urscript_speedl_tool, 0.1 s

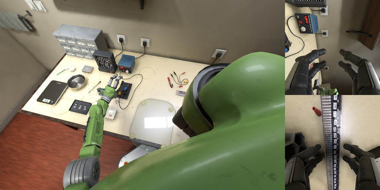R 504 825 448, 0 100 -1, 23 1 97, 58, tips 18 -37 147, 18 36 147, -18 36 147, -18 -37 146. L -155 610 467, 40 0 92, 0 -100 0, 33, tips 18 25 146, 18 -24 147, -18 -24 147, -18 25 147. Head -32 60. Camera 842, 0 87 49, 100 0 0

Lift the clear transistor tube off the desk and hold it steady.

speedl(in_tool([0.001, 0.001, 0.024, 0.00, 0.00, 0.00]), a=5) # right
rq_move(138) # right
set_thumb([0.000, 0.000, 0.000]) # right
set_index([0.000, 0.000, 0.000]) # right
set_middle([0.000, 0.000, 0.000]) # right
set_ring([0.000, 0.000, 0.000]) # right
speedl(in_tool([0.002, 0.002, -0.004, 0.00, 0.00, 0.00]), a=5) # left
rq_move(187) # left
set_thumb([0.000, 0.000, 0.000]) # left
set_index([0.000, 0.000, 0.000]) # left
set_middle([0.000, 0.000, 0.000]) # left
set_ring([0.000, 0.000, 0.000]) # left
set_head([0.00, 0.00])
